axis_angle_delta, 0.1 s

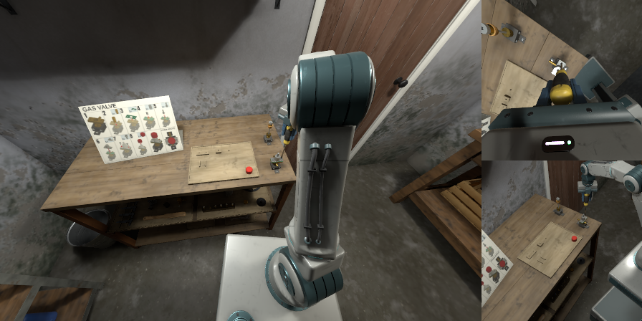R 551 -14 225, 0 0 -100, -66 -75 0, 32. Camera 0 155 691, 64 4 -77, 7 -100 0

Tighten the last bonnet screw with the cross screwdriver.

position: 0.1 -0.2 0.0; rotation: 0.00 0.02 1.00 32.5; gripper: 2.3
